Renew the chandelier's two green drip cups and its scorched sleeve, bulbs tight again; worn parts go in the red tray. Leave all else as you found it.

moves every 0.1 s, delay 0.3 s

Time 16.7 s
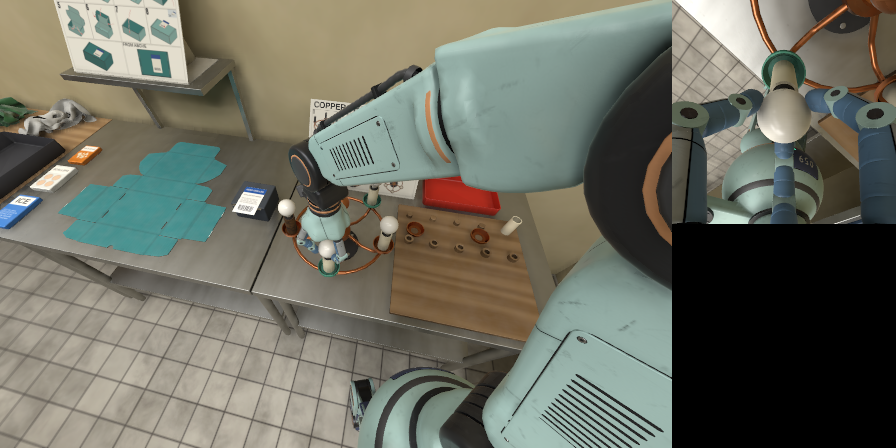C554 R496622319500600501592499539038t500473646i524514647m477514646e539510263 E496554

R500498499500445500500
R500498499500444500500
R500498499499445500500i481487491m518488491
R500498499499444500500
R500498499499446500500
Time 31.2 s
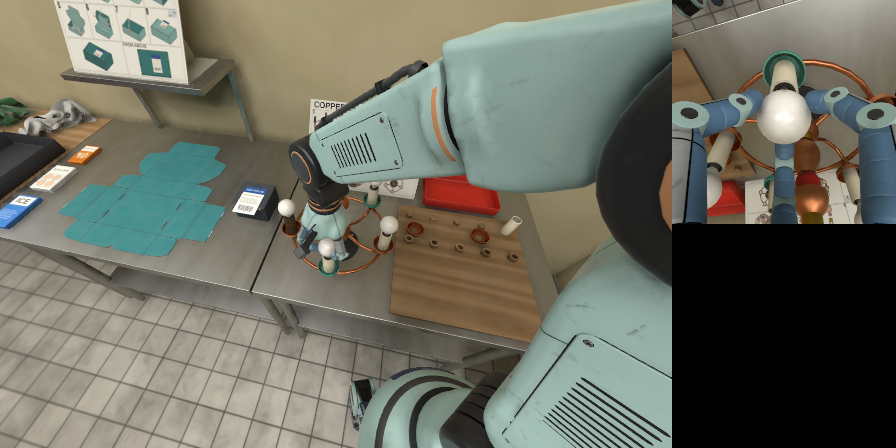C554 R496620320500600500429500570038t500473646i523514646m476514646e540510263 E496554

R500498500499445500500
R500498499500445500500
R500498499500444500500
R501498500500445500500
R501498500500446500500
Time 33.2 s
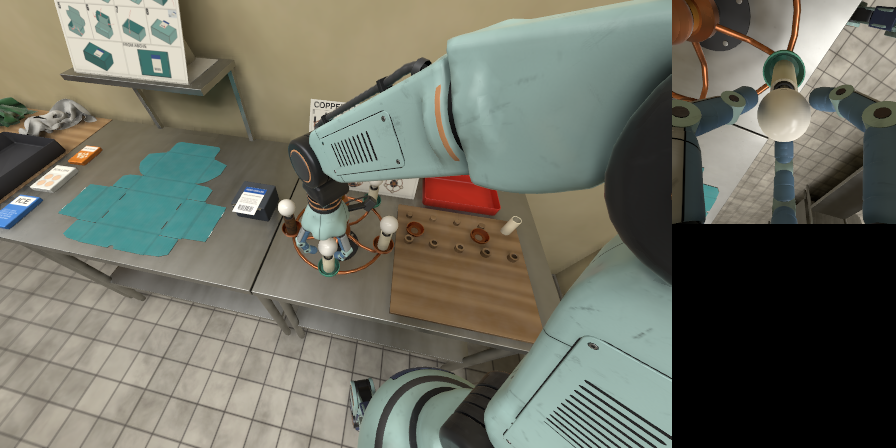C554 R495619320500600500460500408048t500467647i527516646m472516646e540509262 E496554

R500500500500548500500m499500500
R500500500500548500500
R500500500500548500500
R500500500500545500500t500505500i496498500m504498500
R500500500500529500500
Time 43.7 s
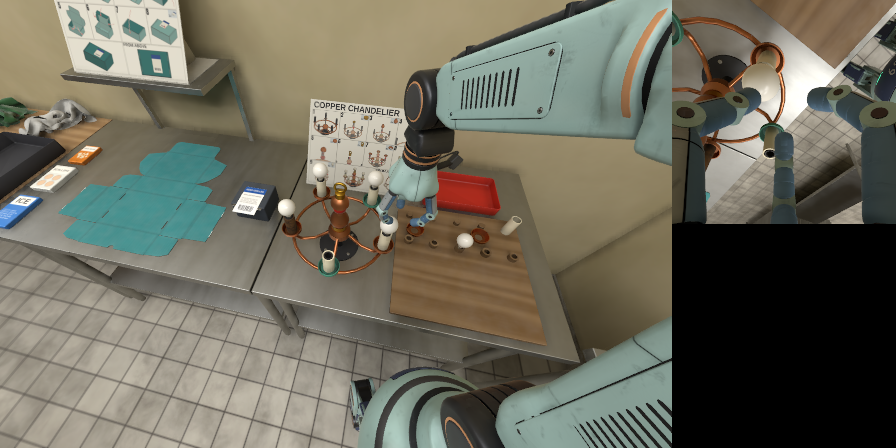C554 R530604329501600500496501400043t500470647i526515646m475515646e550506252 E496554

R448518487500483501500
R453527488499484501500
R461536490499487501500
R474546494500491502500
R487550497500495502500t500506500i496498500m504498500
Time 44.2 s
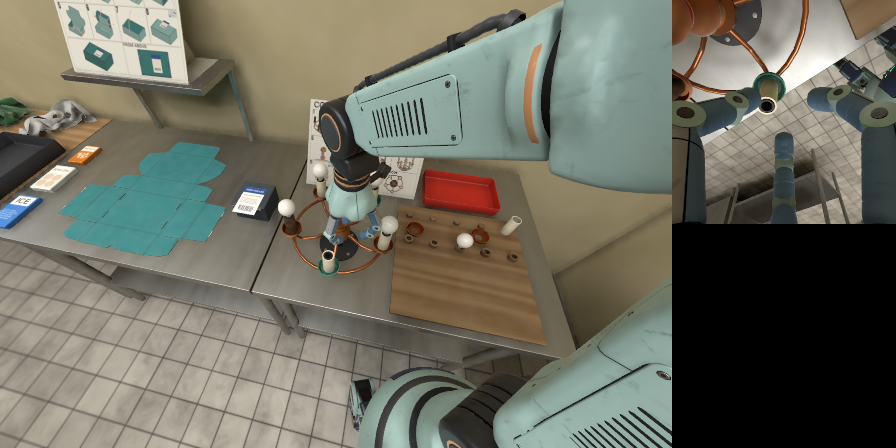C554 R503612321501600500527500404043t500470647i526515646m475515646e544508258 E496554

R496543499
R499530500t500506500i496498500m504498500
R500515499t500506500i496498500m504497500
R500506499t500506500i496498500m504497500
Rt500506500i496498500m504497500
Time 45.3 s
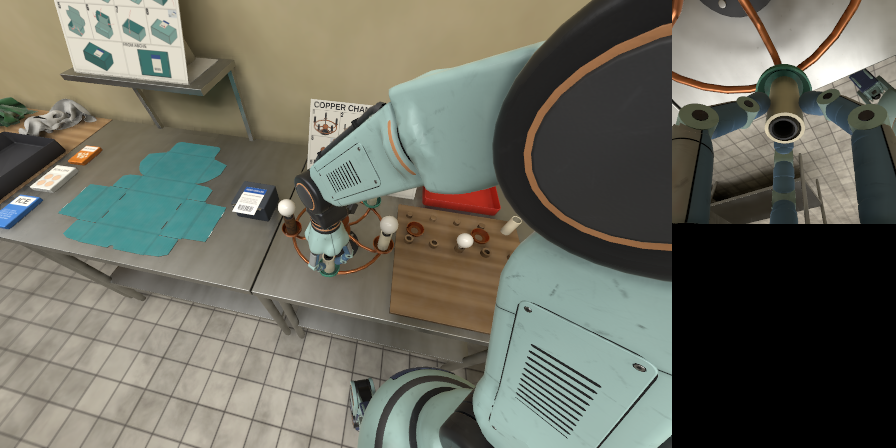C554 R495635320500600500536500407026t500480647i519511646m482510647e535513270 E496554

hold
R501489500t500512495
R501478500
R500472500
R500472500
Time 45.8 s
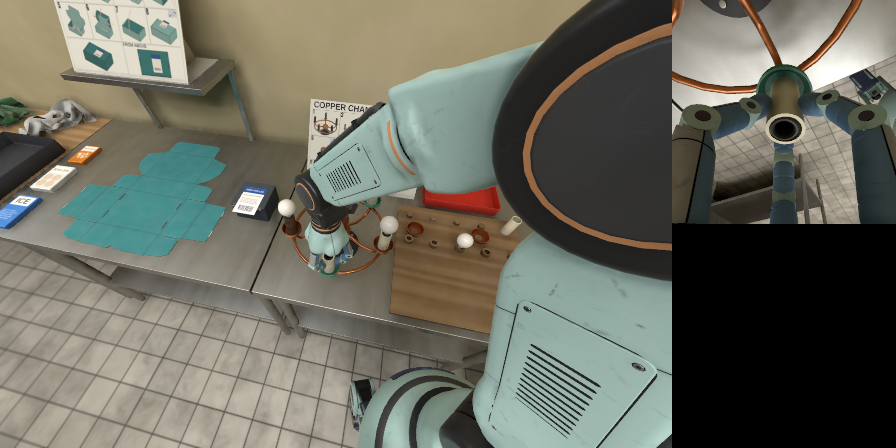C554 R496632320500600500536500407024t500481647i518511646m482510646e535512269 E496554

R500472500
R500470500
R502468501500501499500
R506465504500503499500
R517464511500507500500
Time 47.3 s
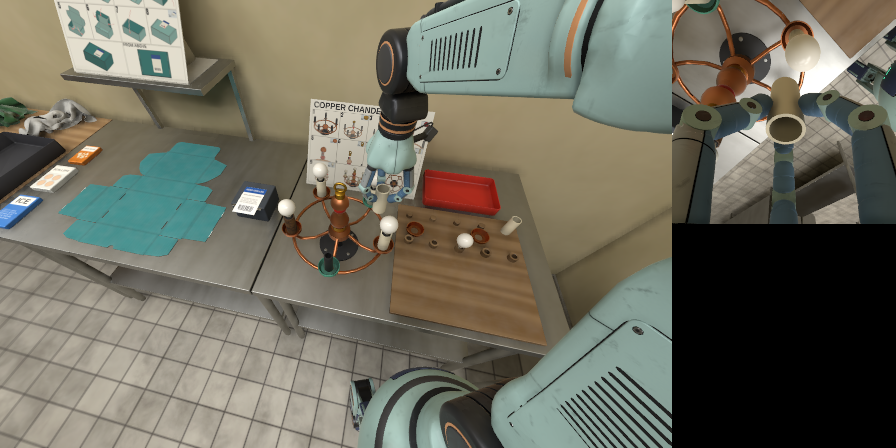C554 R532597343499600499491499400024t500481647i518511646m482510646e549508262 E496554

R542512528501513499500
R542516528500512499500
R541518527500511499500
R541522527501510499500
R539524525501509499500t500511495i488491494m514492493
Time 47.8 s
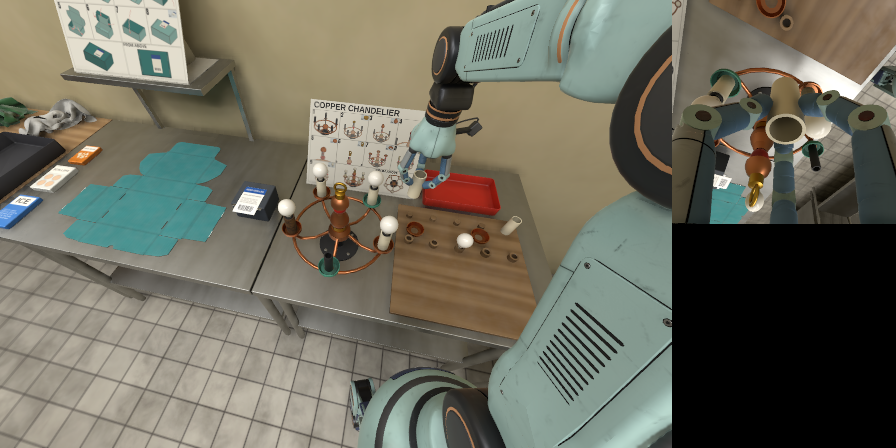C554 R553602357499600500470499405024t500481647i518511646m482510646e552513275 E496554

R538528524501509499500
R535531523501508499500
R532536521500507500500
R528541519500506500500
R521545514501505499500
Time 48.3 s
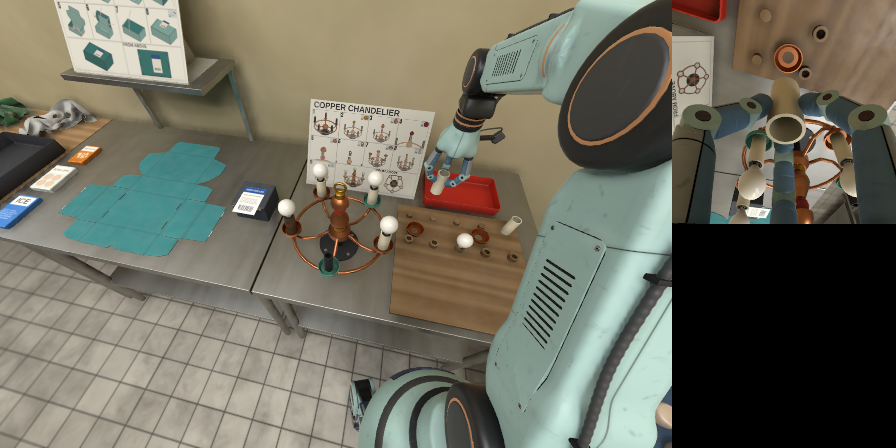C554 R576617372500600500453500412024t500481647i518511646m483510646e560522291 E496554

R514546509501504499500
R507540505
R502530502
R500516500
hold
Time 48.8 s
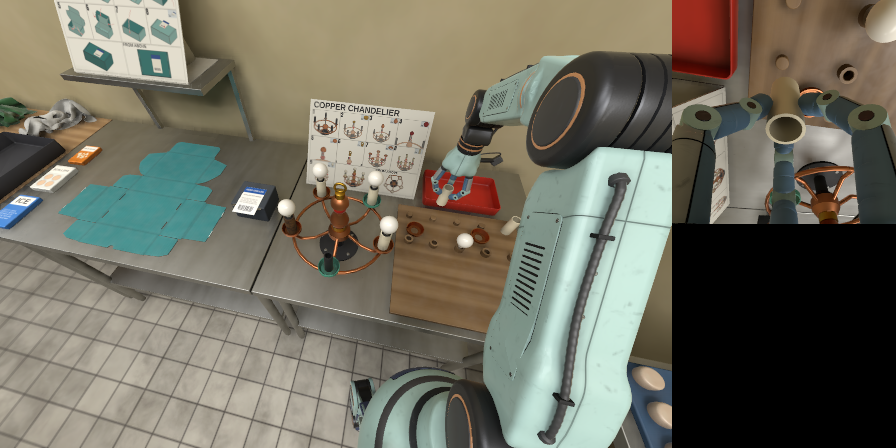C554 R585640377500600499447499415024t500481647i518511646m483510646e566534303 E496554

hold
R500500500
hold
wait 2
R499511500
R499522500
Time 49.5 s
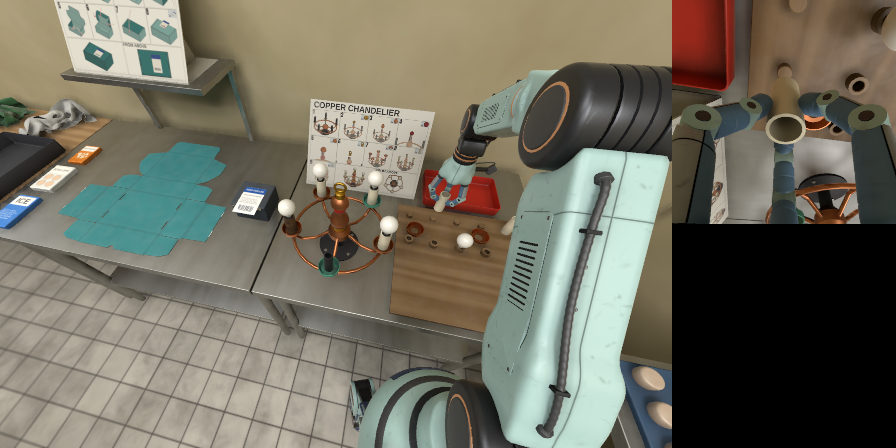C554 R585642377500600500447500415024t500481647i518511646m483510646e567536305 E496554

R500526500
R500523500
R500519500
R500513500
R500511500
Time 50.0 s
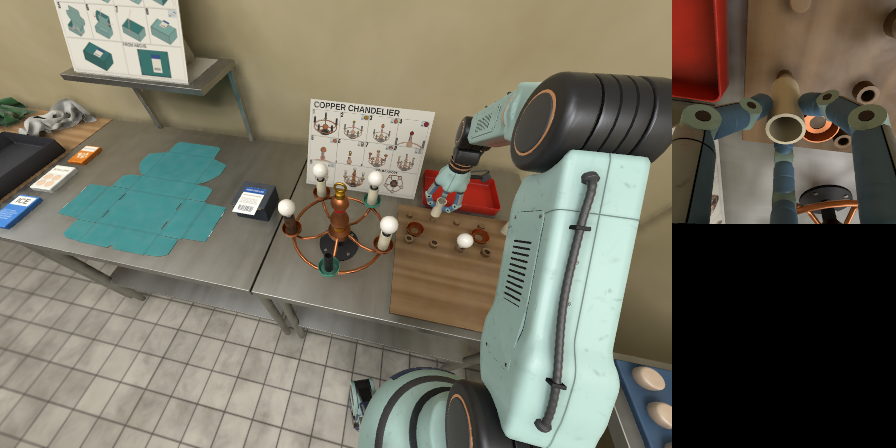C554 R585652377500600500447500415024t500481647i518511646m483510646e567540308 E496554

R500509500
R500506500
hold
hold
hold
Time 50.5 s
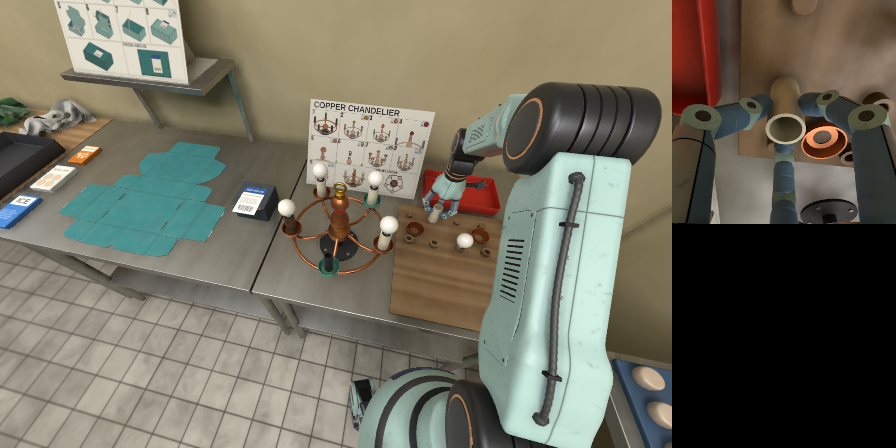C554 R585658377500600500447500415024t500481647i518511646m483510646e568543310 E496554

hold
Rt500506498i494495497m507496497
R500500500500499500500t500499500i499500500m501500500
Rt500498500i502501500m498501500
R500498500t500496500i503502500m496502500
R500487500t500492500i506503500m494504500
R499474500i506503500m494503500
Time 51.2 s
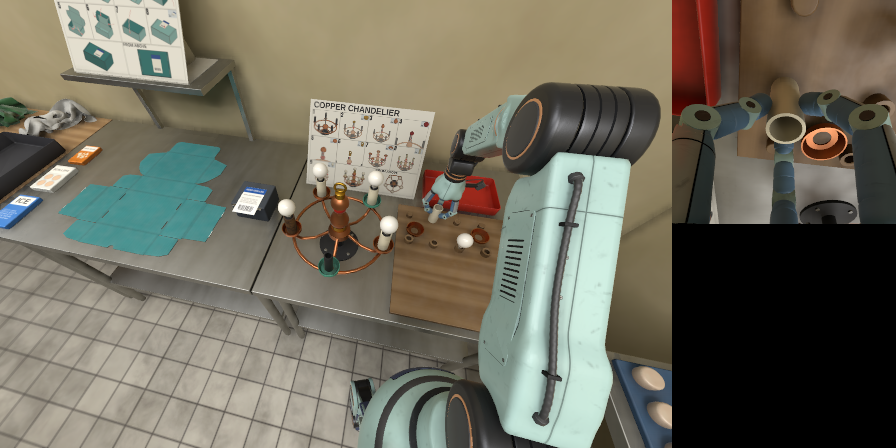C554 R585658377500600500447500415027t500479647i520512647m481511647e568543310 E496554

R495463497500499500500i503501500m497502500
R489457493500498500500t500496499i503502500m496502500
R481456488500497500500t500485499i512507500m487508500
R474459483500495500500i512507500
R469462480499494500500m490506500
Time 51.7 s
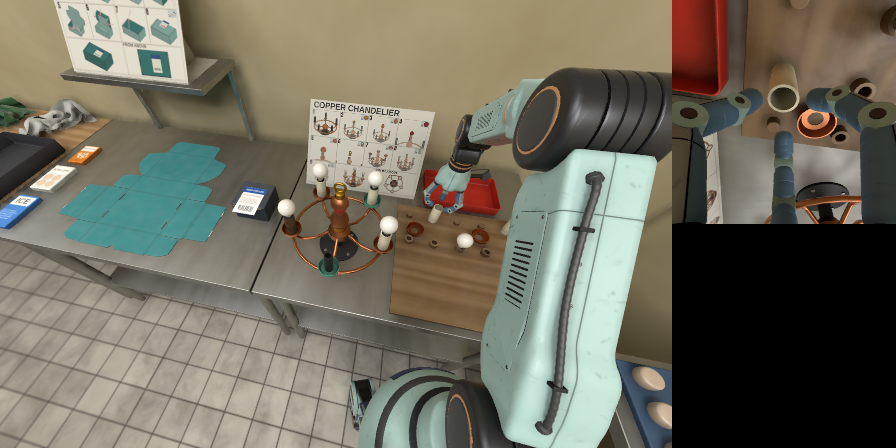C554 R582643376500600500449500414042t500471647i525515647m475514647e565534304 E496554

R466464479499493500500
R465467478499492500500i502501500
R465470477499492501500
R464472476499492501500
R463473476499491500500
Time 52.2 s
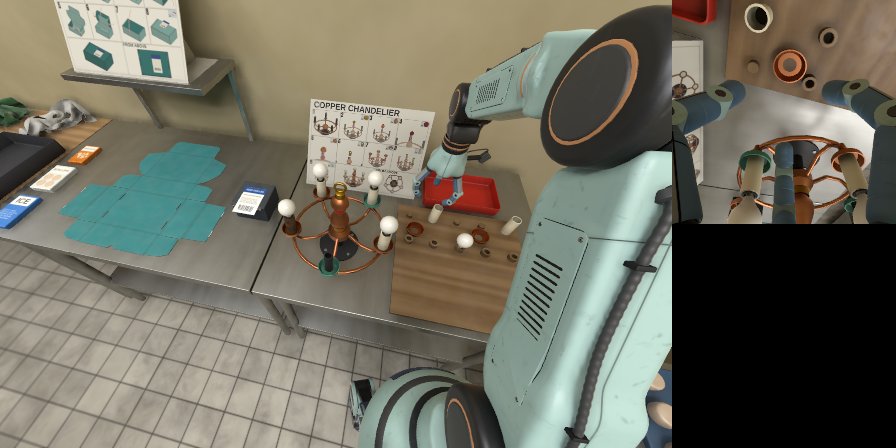C554 R566623365501600501459501409070t500457646i537522647m463521647e557520288 E496554

R461474475499490500500
R461476475499490501500
R460478475500489501500
R460480474500489501500
R459483474499488500500
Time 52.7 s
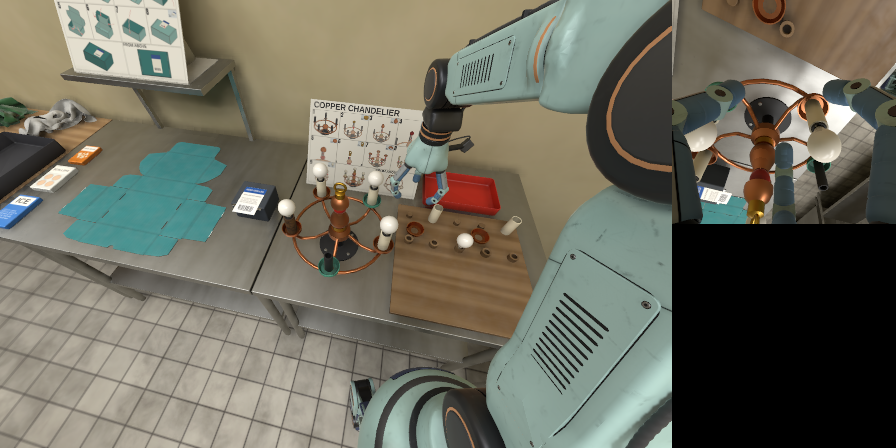C554 R545608352501600500475501403070t500457646i537522647m463522647e550512272 E496554

R457485473499487500500
R457489473499487501500
R456493472499486501500
R456500472499485501500
R456507473499485501500
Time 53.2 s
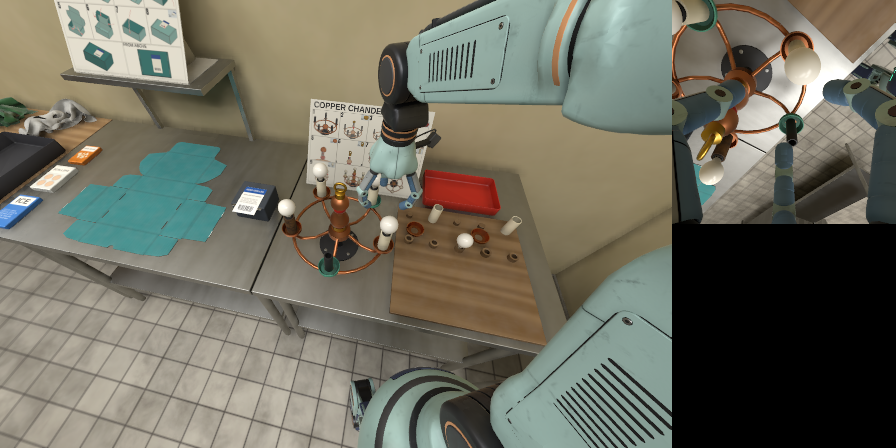C554 R520599336501600501500501400070t500457646i537522647m463522647e548508259 E496554

R460518475499486501500
R464529477500488501500
R473539483500491501500
R481547489499493501500
R490550495499496501500
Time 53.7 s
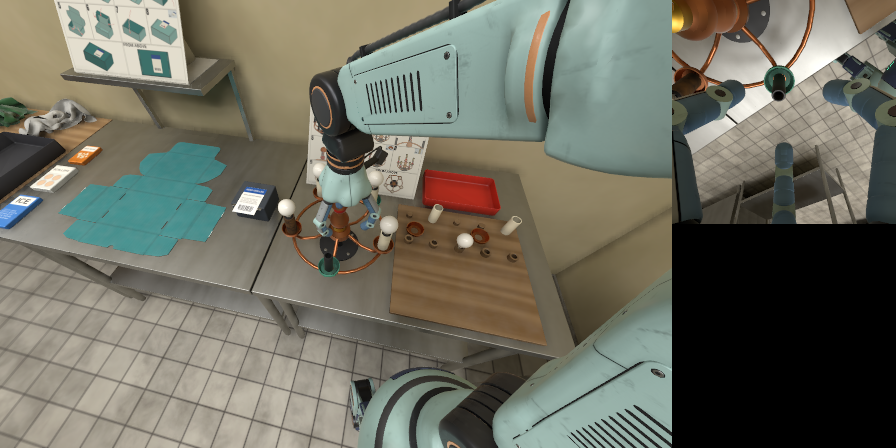C554 R499608322501600501525501403070t500457646i537522647m463522647e545507257 E496554

R496552498
R499552499
R500549499t500504500i496497500m504497500
R500539499
R500527500t500504500i496497500m505497500
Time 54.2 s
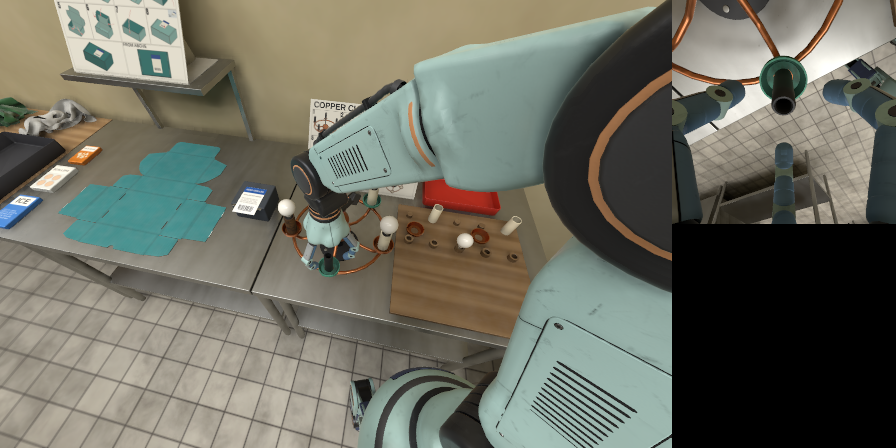C554 R495632320500600499530499405070t500457646i537522647m463522647e535512269 E496554

R501513500t500504500i495498500m505498500
Rt500504500i495498500m505498500
R500500500t500504500i495498500m505497500
Rt500504500i496497500m505497500
Rt500502500i497498499m503498499
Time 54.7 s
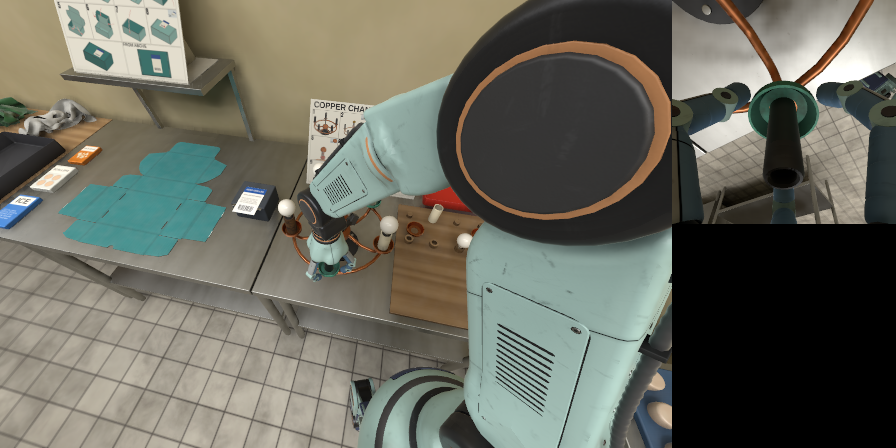C554 R496645320500600500530500405057t500463646i531518647m469518647e531516276 E496554

Rt500506498i492495497m508495497
Rt500510497i486492495m513492495
Rt500511497i486492495m514492495
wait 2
R500488500
R500477500
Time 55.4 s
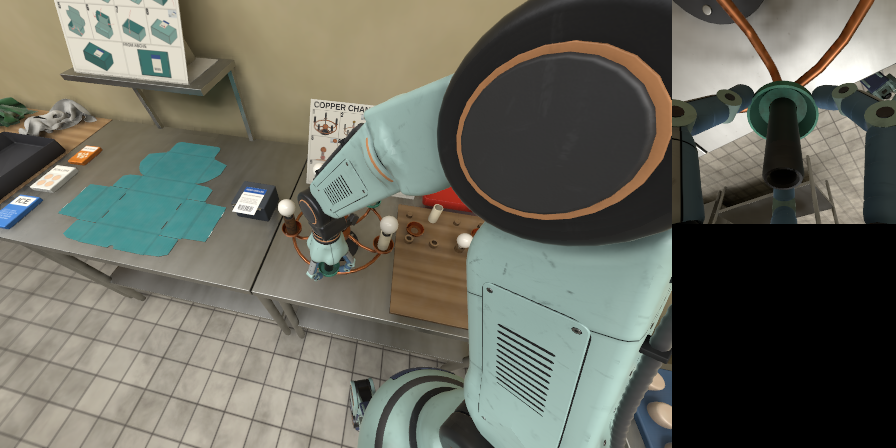C554 R495645320500600500530500405052t500464646i529517646m471517646e531516276 E496554

R500472500
R500470500
R500470500
R500470501
R502467501500503499500
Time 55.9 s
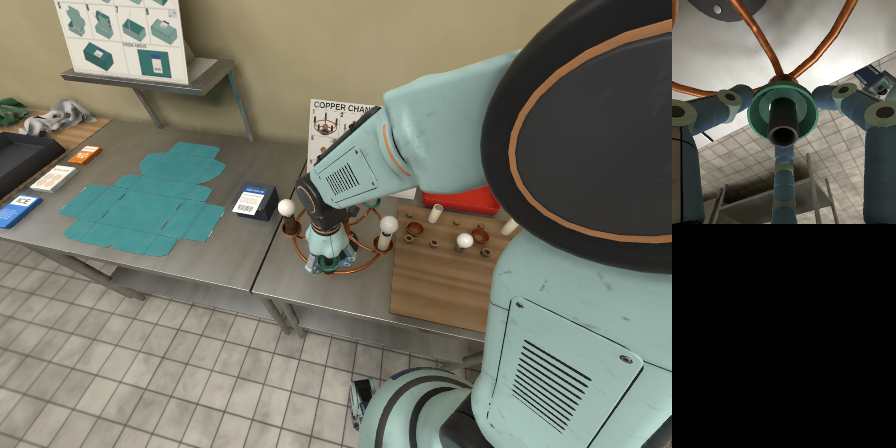C554 R495634320500600500530500405052t500465646i529517646m471517646e535512269 E496554

R506463503500508499500
R516462510500515500500
R528464517500522500500
R538473523500526500500
R544482526500529500500
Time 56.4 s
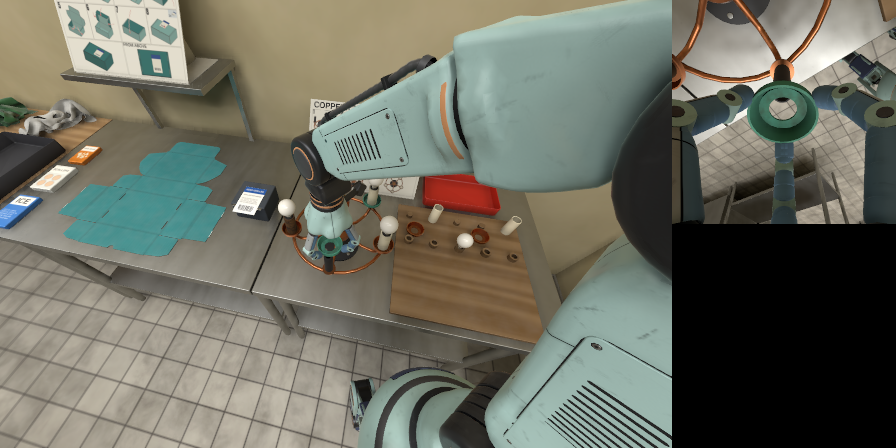C554 R499615322500600500518500402052t500465646i529517646m471517646e542508260 E496554

R546490528500530499500
R547495528500529499500
R547500528501529499500
R547503528501528499500
R547506528501527499500
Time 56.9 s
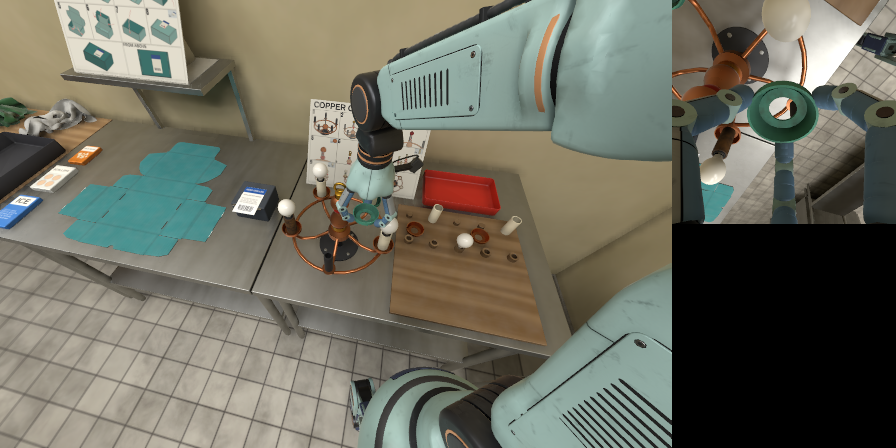C554 R525605337499600500461500408052t500465646i529517646m471517646e548508260 E496554

R548508528501527499500
R547509528501527499500
R546510528501526499500m512491495
R547512528501526499500
R546514528502525499500
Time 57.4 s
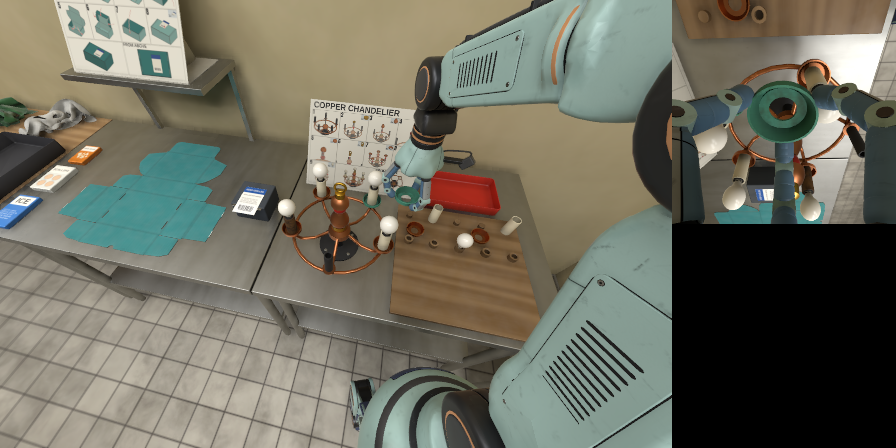C554 R550608352500600501421501439052t500465646i529517646m471517646e551511270 E496554

R546515528502524499500
R546516527501523499500
R546517527501523499500
R546518527502523499500
R545518527502522500500
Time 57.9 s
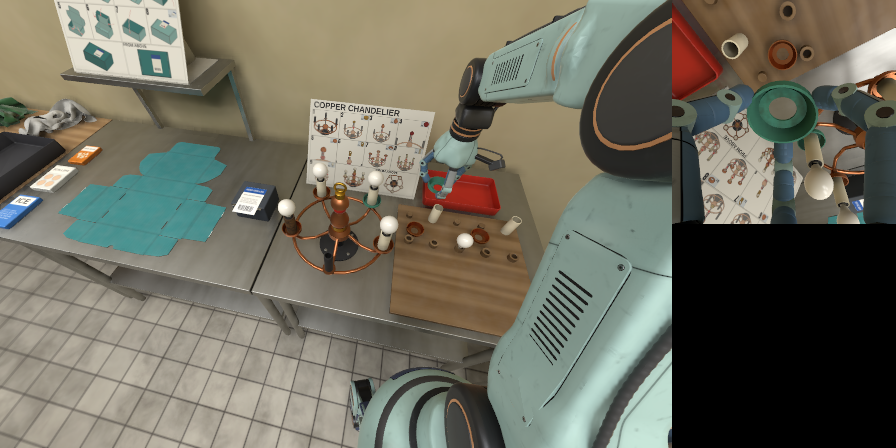C554 R575616366501600502402501480052t500464646i529517646m471516646e559518285 E496554

R545520527502521500500t500511497i488492496m513492496
R544521527501520500500
R544522527501521500500
R543523526502520499500
R543525525502520499500
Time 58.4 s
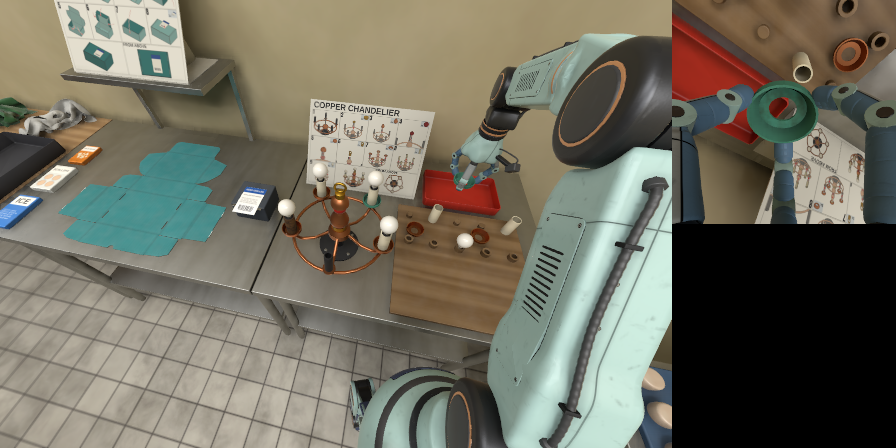C554 R597624379501600503401500516052t500464646i529517646m471516646e571532300 E496554

R542528525502520500500
R540530524501519500500
R538534523501518500500
R532536520502516500500
R521535513501512500500
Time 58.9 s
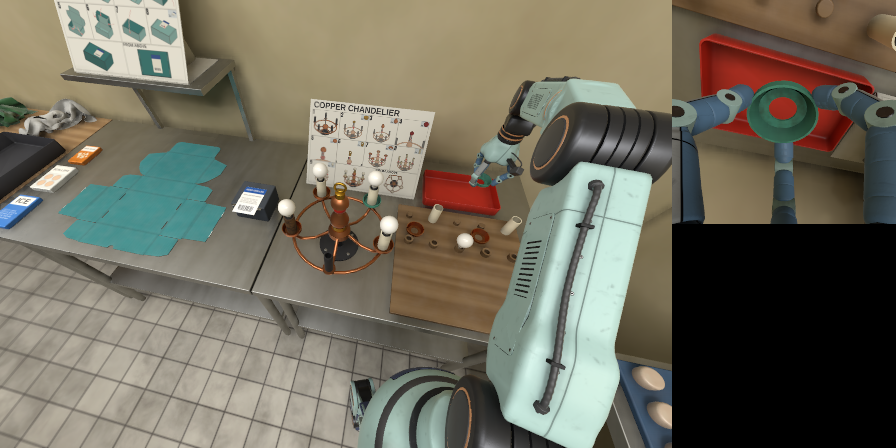C554 R620638393502600504414500552052t500464646i529517646m471516646e584555314 E496554

R509529507501507500500
R503517503
hold
R500500500
hold
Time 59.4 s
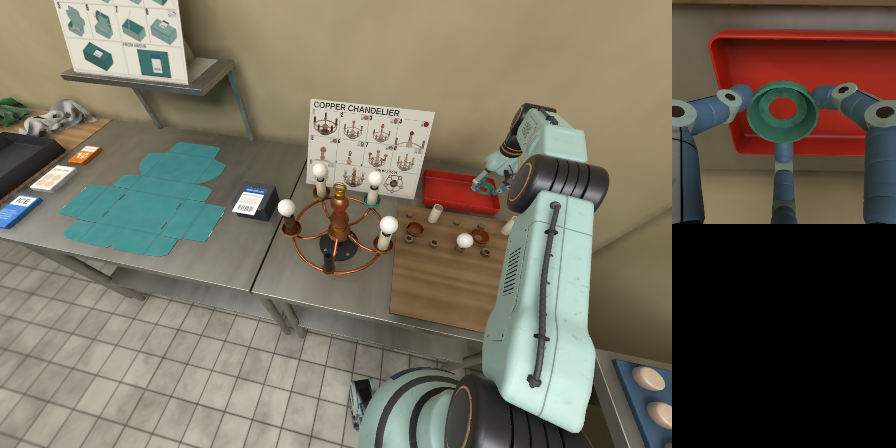C554 R630653399502600504425498567052t500464646i529517646m471516646e591576319 E496554

hold
R498509501
R496519502501500499500
R496524502
R497523502
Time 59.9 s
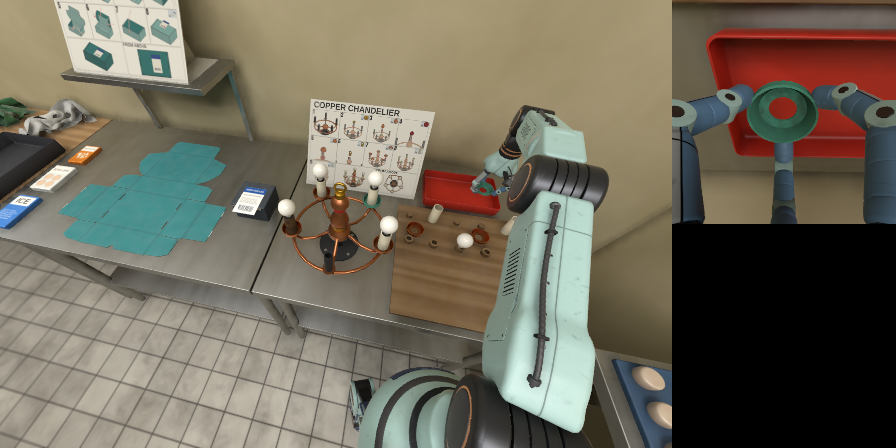C554 R629656399502600505425498567052t500464646i529517646m471516646e591576319 E496554

R498522501
R499520500
R500515500
R500510500
hold
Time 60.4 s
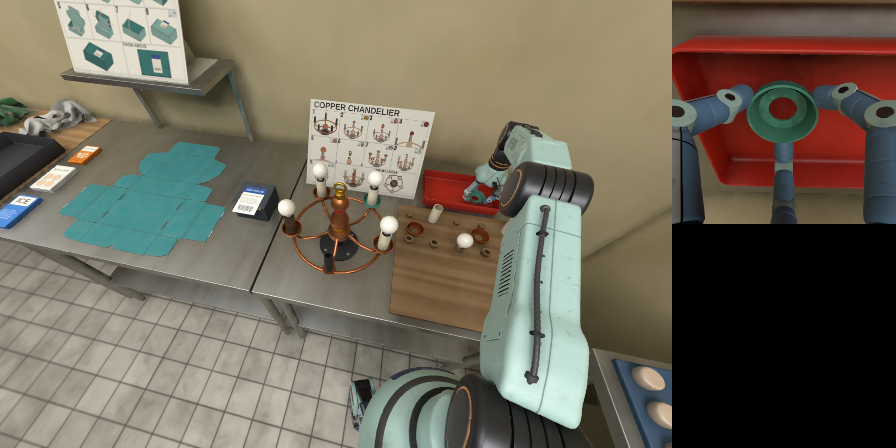C554 R628667400503600505425498567052t500464646i529517646m471516646e591581321 E496554

R500502500
Ri489491497
hold
hold
R500500500
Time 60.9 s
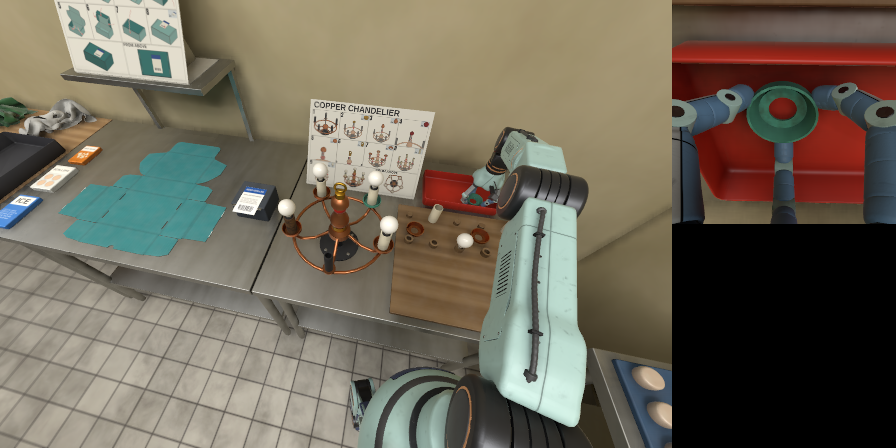C554 R628669400503600506425498567052t500464646i529517646m471516646e591582321 E496554

hold
hold
hold
R500500500
hold
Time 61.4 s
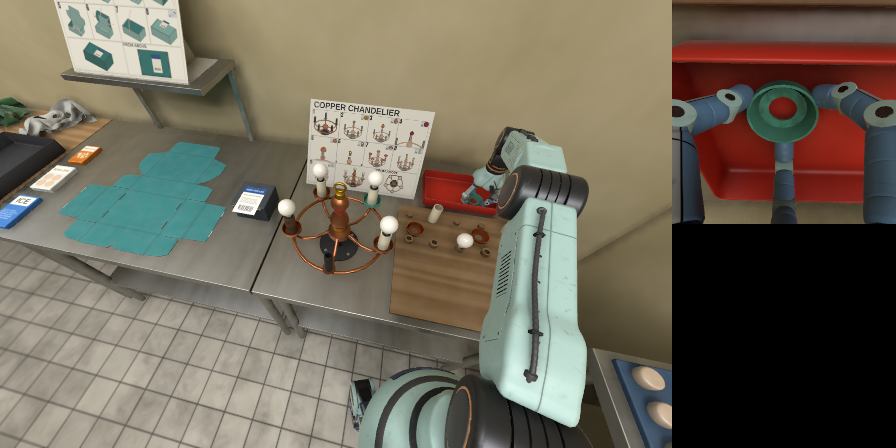C554 R628669400503600506425498567052t500464646i530516647m472516646e591582321 E496554

hold
Ri487492496m511491496
Rt500508497i491494497m508494497
R500502500t500502499i497498499m502498499
R500503500500499500500t500499500i501501500m499501500
Rt500497500i503502500m497502500
R501499500t500496500i505502500m497502500
R500488500
R500474500t500499500i505502501m497502500
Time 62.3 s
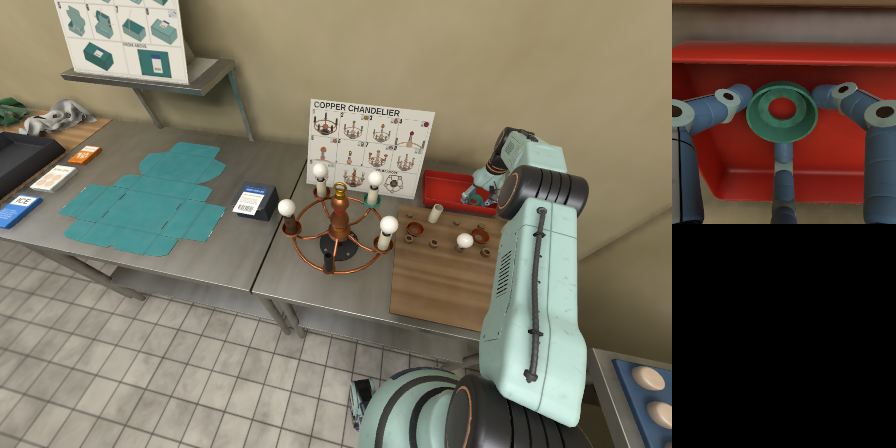C554 R628669400503600506425498566055t500462646i530517646m469517647e591582321 E496554

R499463498500498500500
R499461494499494500500t500497500i504503500m495503500
R496463481499489500500
R492469467498486500500
R489477457498484500500
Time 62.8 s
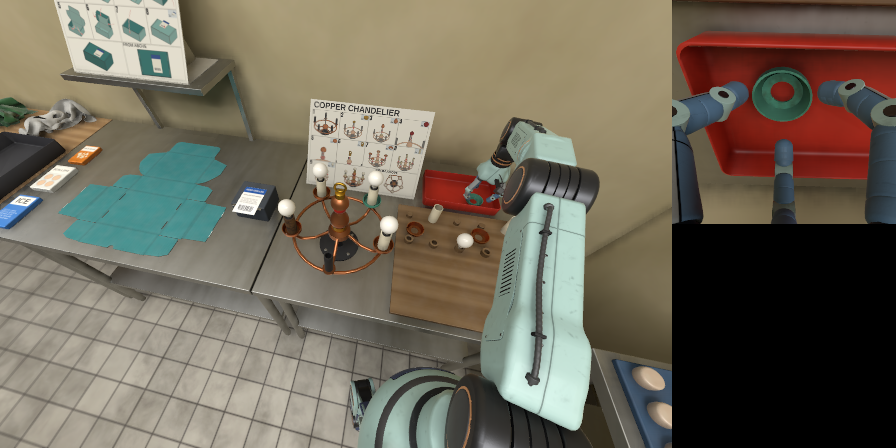C554 R628657399503600506423498564064t500460646i535519647m466520647e590573319 E496554

R489486453497484501500
R489494451497484501500
R489502451497484501500
R489510454497484501500
R490517460497485501500
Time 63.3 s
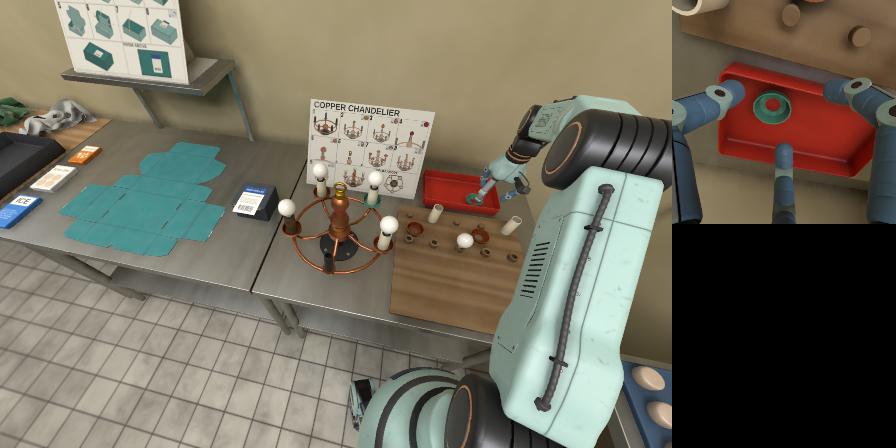C554 R624644379502600504409500541071t500457646i538521646m462522646e585544306 E496554

R493522472498488501500
R497520486499492500500
R499512495499495500500
hold
hold
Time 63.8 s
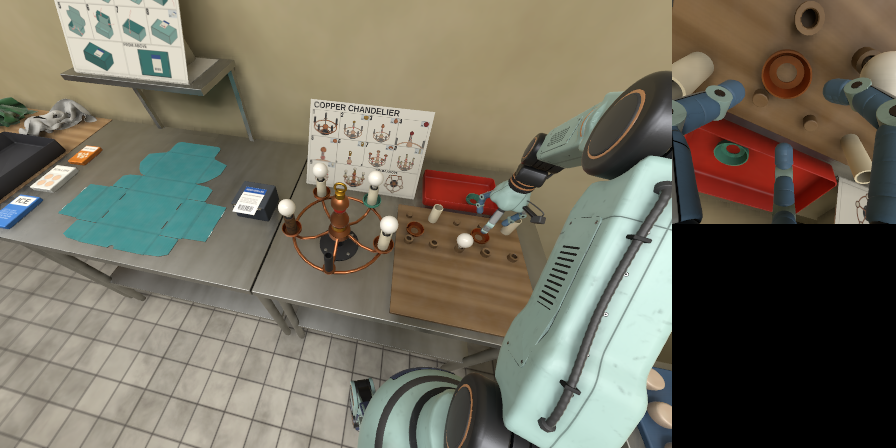C554 R619653358500600501401500515071t500457646i538521646m462522646e583537300 E496554

hold
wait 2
R500502500
R501509500
R501516501
R502520501
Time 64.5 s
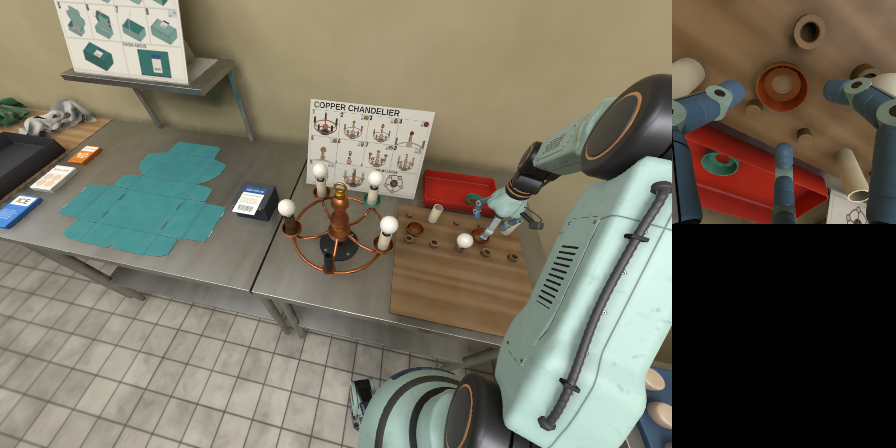C554 R618654358500600500401500513071t500457646i538521646m462522646e584537300 E496554

R501520500t500504500i496498500m504498500
R500519499
R500516500t500504500i496498500m504498500
R500510500t500504500i496498500m504498500
Rt500504500i496498500m504498500
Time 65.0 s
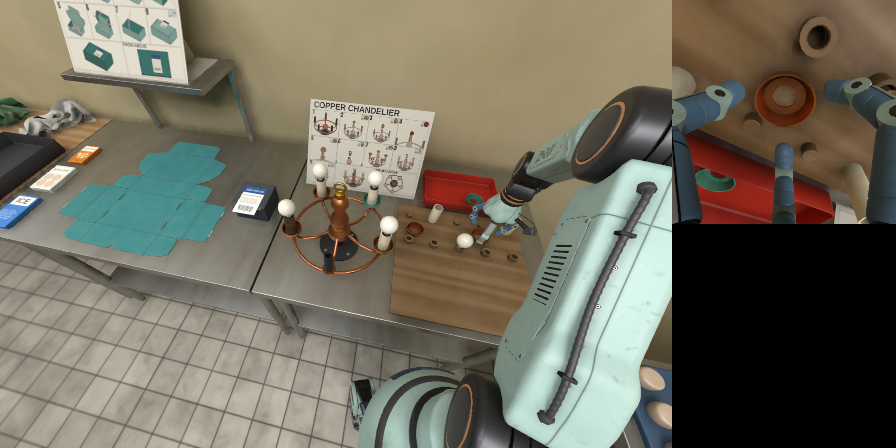C554 R619663358500600500401500513067t500458646i537521646m464521647e586542304 E496554

Rt500504500i496498500m504497500
Rt500504500i496498500m504497500
Rt500504500i496498500m504497500
Rt500501500i497499499m503499499
Rt500505499i492496498m508496498
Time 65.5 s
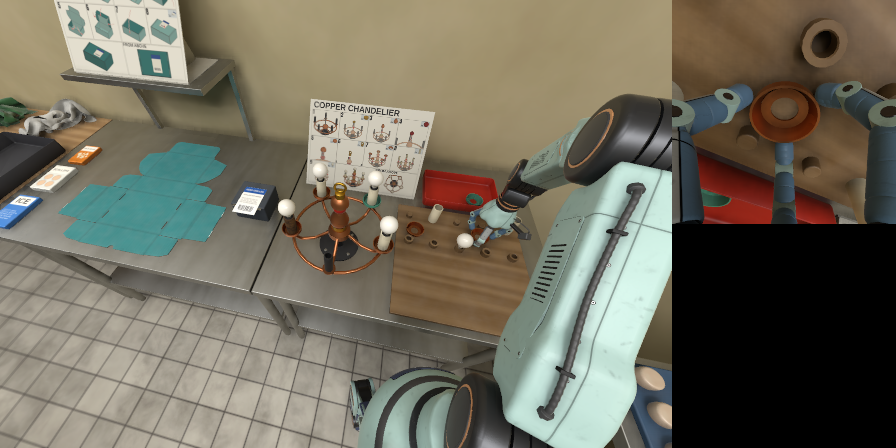C554 R619667358500600500401500513055t500465646i531518647m469517647e586544305 E496554

Rt500509497i487492495m513493495
Rt500511497i486492495m515492495
Rt500510497m514492495
R500497500
R499485500
R498471499
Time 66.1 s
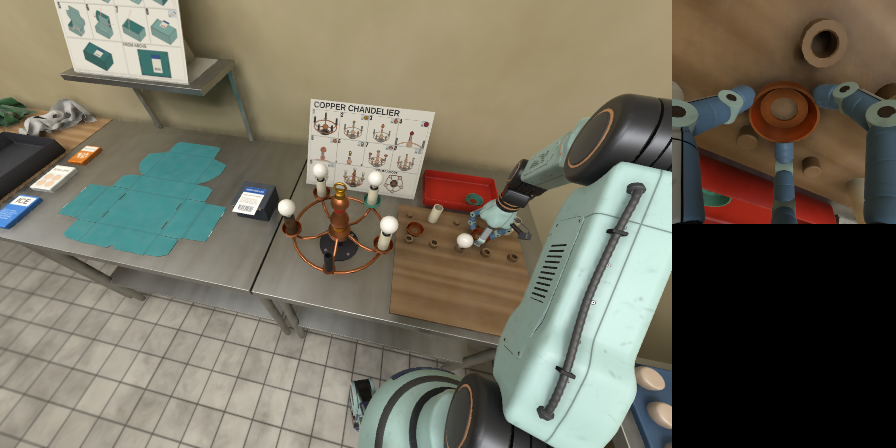C554 R619667358500600500401500513052t500466646i530517646m471517646e586544305 E496554

R493458498500498500500
R488451496500497500500
R481451494500496500500
R474453492499494500500
R468457490499493500500
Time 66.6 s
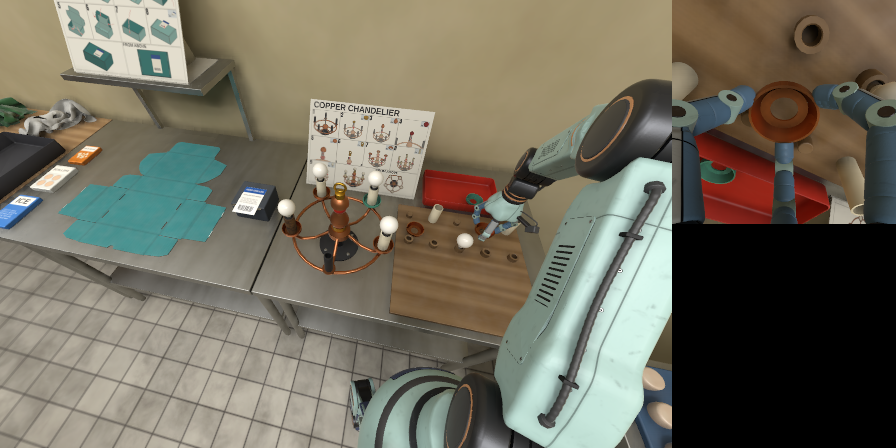C554 R617652358500600501401500511052t500466646i530517646m471517646e581534298 E496554

R464459489499492501500
R460463488499492501500
R458467487500491501500
R456471486500490500500
R454474486499489500500
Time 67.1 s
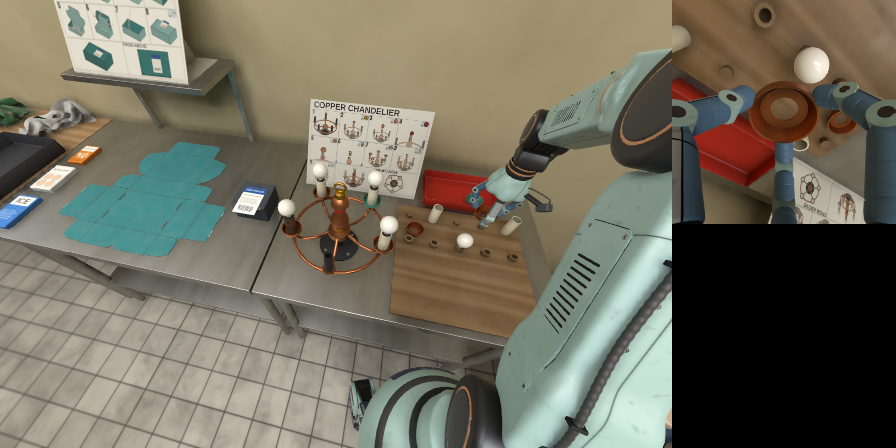C554 R601628352501600500400501499052t500466646i530517646m471517646e568519284 E496554

R452477486499488501500
R451479485499487501500
R450482484499486501500
R449484485499486501500
R449486485500485501500i486494496m512491496
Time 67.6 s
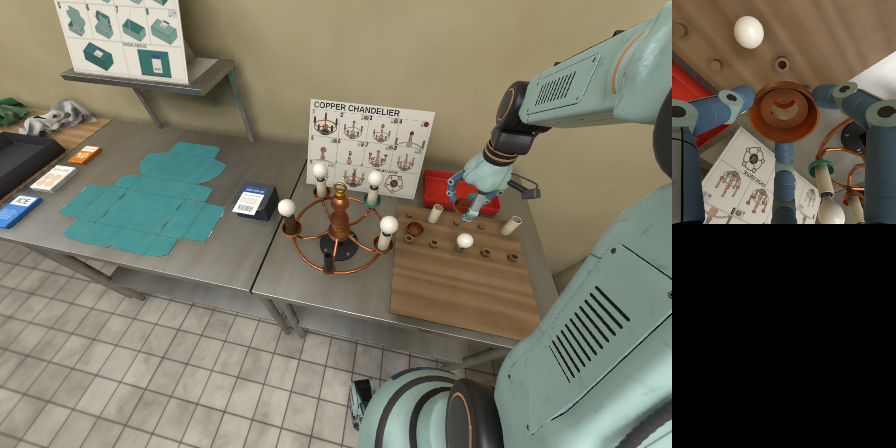C554 R573613344501600500403501477052t500466646i530517646m471517646e557510268 E496554

R449488484500484501500
R448491484499484501500
R448493484499484501500
R447495484499483501500
R446498484500482501500
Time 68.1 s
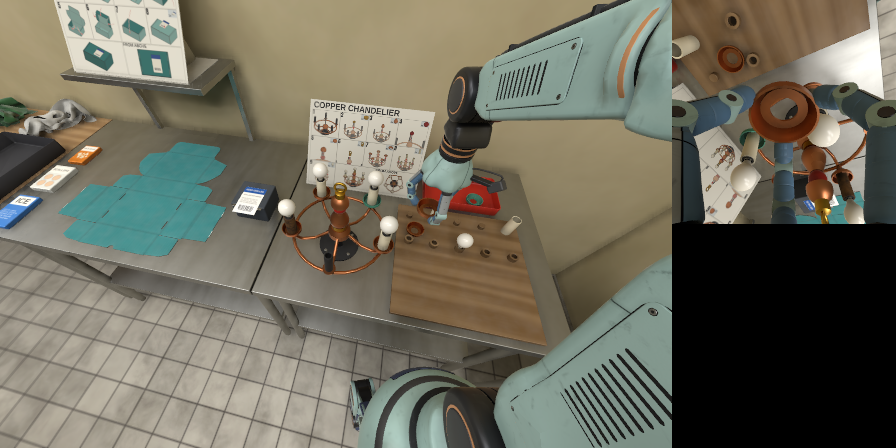C554 R546606335501600500413501450052t500466646i529517646m470516646e551507256 E496554

R446502484500482501500
R446505484499482501500i488493496m514493495
R447510484499482501500
R449516485499483501500
R454525487499485502500
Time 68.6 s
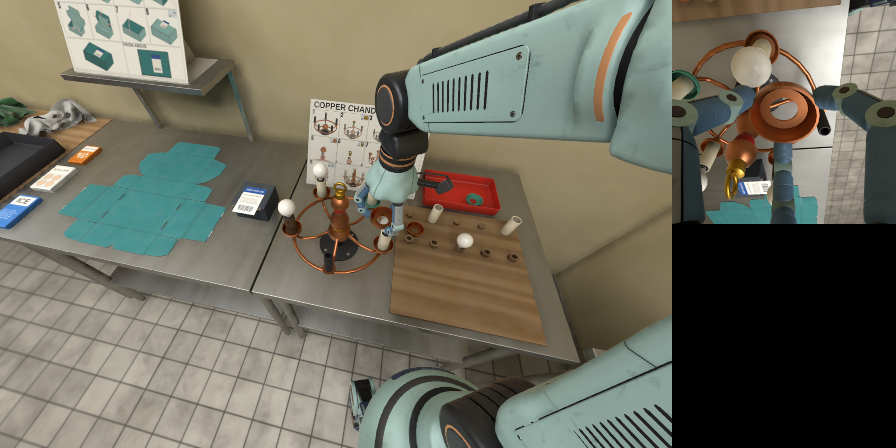C554 R518605326501600500434501425052t500466646i529517646m470516646e549507254 E496554

R461532489500488502500
R476533493500492501500
R490529497
R497518499500499501500
R499506500
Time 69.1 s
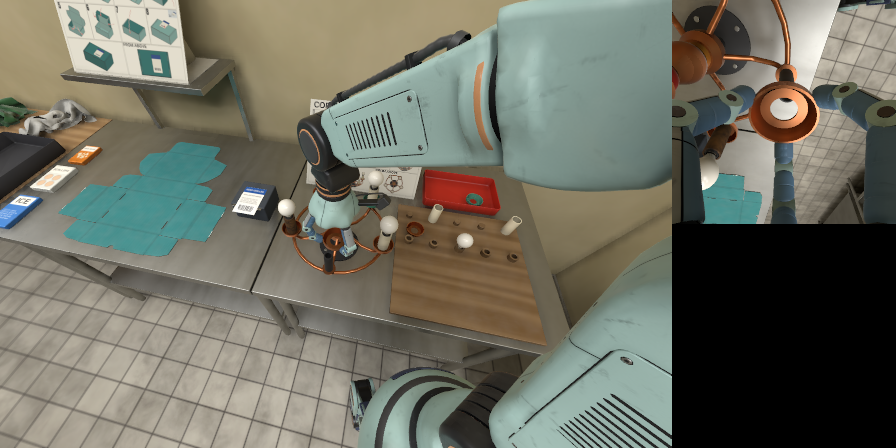C554 R497616320501600500453501412052t500466646i530517646m471517646e541509262 E496554

hold
hold
hold
hold
R501506500
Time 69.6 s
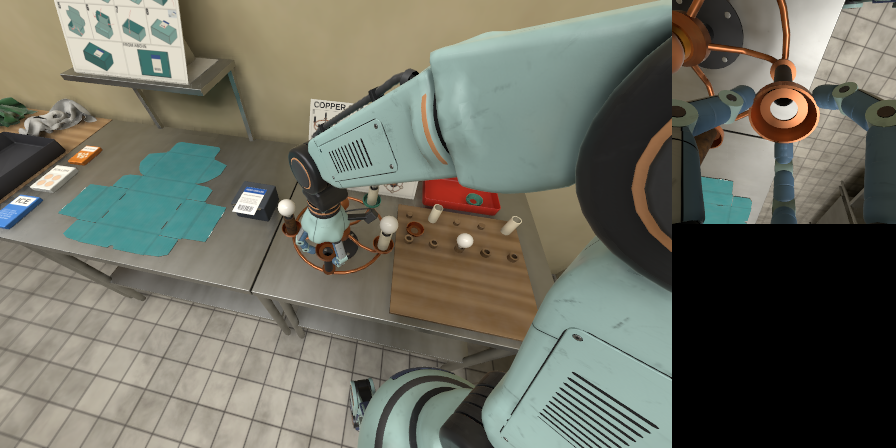C554 R495623319500600500455500411052t500466646i530517646m471517646e539510264 E496554

R501513500
R501513501t500510497m512492496
R500511501
R500512500
R500516499
R500522500
